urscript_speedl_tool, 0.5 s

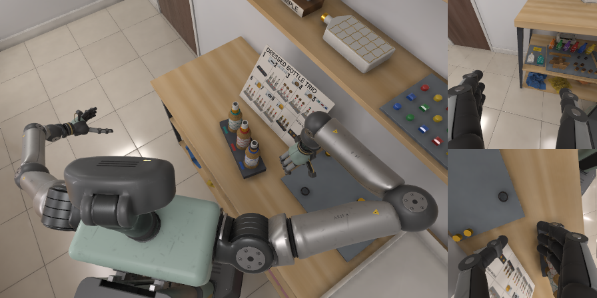R 248 938 381, -2 100 0, -96 -2 -28, 51, tips 0 -35 145, 23 33 146, 0 34 147, -23 33 146. L -653 1137 707, 58 56 59, 68 6 -73, 126, tips 0 76 145, 23 -74 146, 0 -73 147, -23 -74 147. Base. Camera 1155, -2 90 43, 100 3 0

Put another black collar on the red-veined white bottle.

speedl(in_tool([0.111, -0.112, 0.196, 0.01, 0.00, 0.01]), a=5) # right
rq_move(152) # right
set_thumb([0.000, 0.000, 0.000]) # right
set_index([0.000, 0.000, 0.000]) # right
set_middle([0.000, 0.000, 0.000]) # right
set_ring([0.000, 0.000, 0.000]) # right
speedl(in_tool([0.001, 0.001, 0.000, 0.00, 0.00, 0.00]), a=5) # left
rq_move(0) # left
set_thumb([0.000, 0.000, 0.000]) # left
set_index([0.000, 0.000, 0.000]) # left
set_middle([0.000, 0.000, 0.000]) # left
set_ring([0.000, 0.000, 0.000]) # left
set_base([0.000, 0.000, 0.000])
